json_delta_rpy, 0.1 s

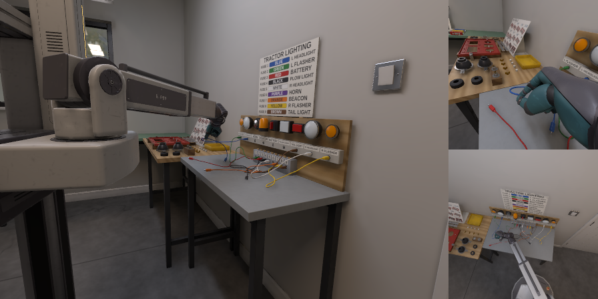R 429 677 920, -42 33 -85, 49 87 10, 0, tips 18 48 120, 17 60 122, 7 33 71, -8 29 64, -17 31 56. Base. Camera 258 -610 1074, 21 96 -17, 98 -21 2

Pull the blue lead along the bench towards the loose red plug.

{"arm": {"position": {"x": -12.1, "y": 0.3, "z": -12.2}, "rotation": {"roll": 0.0, "pitch": 0.0, "yaw": -1.6}}}
